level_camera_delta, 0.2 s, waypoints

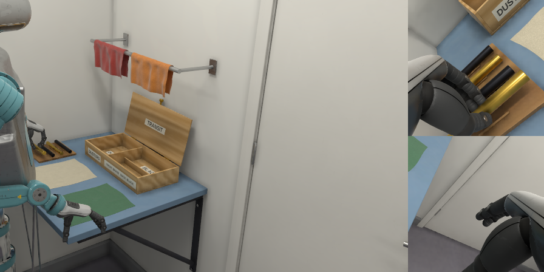R -314 824 1187, 16 99 6, 90 -17 40, 96, tips 15 -12 123, 21 106 124, 4 106 125. L -696 825 1840, 2 100 2, -73 3 -68, 11, tips 15 -34 124, 20 -60 125, 5 -60 125. Base. Camera 1675, 3 36 93, 100 -9 0

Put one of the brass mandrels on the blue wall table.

R500500500 L503485495500500500489t503475489i500517493m500509496 B500500500
